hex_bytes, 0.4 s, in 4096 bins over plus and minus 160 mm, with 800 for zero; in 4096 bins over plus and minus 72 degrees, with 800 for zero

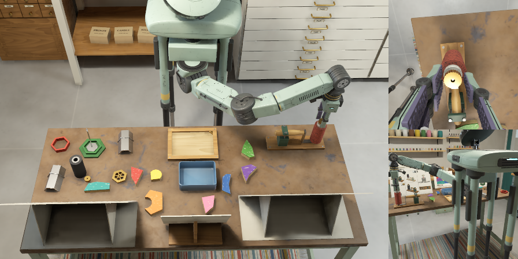R 539 1386 1159, 0 100 0, -5 0 -100, 34. Base. Camera 1551, 1 78 62, 100 -1 0

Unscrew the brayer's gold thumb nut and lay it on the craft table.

7FE7FD7FC803802AE0B76800800800
